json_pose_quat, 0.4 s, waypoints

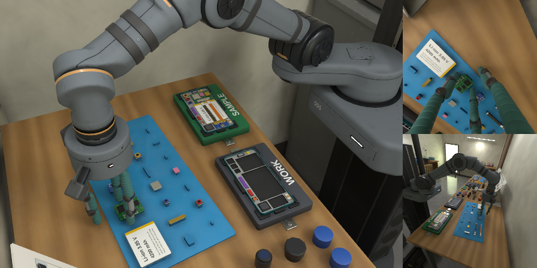R 650 25 26, 0 0 -100, 100 8 0, 56. Base. Camera 698 519 648, -31 -67 -67, -91 42 0
{"arm": {"position": [0.650, 0.025, 0.026], "rotation": [0.001, -0.678, -0.735, 0.000], "gripper": 0.056}, "base": [0.000, 0.000, 0.000]}

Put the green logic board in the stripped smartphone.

{"arm": {"rotation": [0.001, -0.678, -0.735, -0.001], "gripper": 0.045}}
